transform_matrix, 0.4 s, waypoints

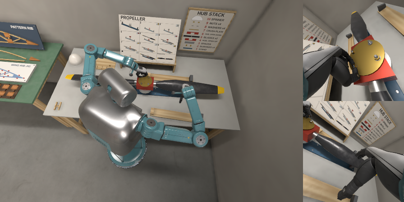R 451 -289 293, 0 0 -100, 97 26 0, 96, tips 15 -22 118, 21 115 118, 4 117 120. L 489 105 168, 0 1 -100, -75 67 1, 3, tips 18 -33 106, 19 -58 108, 6 -44 65. Base. Camera -155 -367 1199, 42 23 -88, 55 -83 4
right matrix: -0.259 0.966 0.001 0.451 0.966 0.259 0.002 -0.289 0.002 0.002 -1.000 0.293; gripper: 0.096; thumb: 0.015 -0.022 0.118; index: 0.021 0.115 0.118; middle: 0.004 0.117 0.120
left matrix: -0.666 -0.746 -0.002 0.489 -0.746 0.665 0.013 0.105 -0.008 0.010 -1.000 0.168; gripper: 0.003; thumb: 0.018 -0.033 0.106; index: 0.019 -0.058 0.108; middle: 0.006 -0.044 0.065
base: 0.000 0.000 0.000

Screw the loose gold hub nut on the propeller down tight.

right matrix: -0.260 0.966 0.001 0.451 0.966 0.260 0.003 -0.289 0.002 0.002 -1.000 0.293; thumb: 0.015 -0.023 0.118
left matrix: -0.974 -0.228 0.009 0.489 -0.228 0.974 0.012 0.103 -0.012 0.010 -1.000 0.166; gripper: 0.000; thumb: 0.019 -0.043 0.101; index: 0.020 -0.049 0.103; middle: 0.006 -0.045 0.063
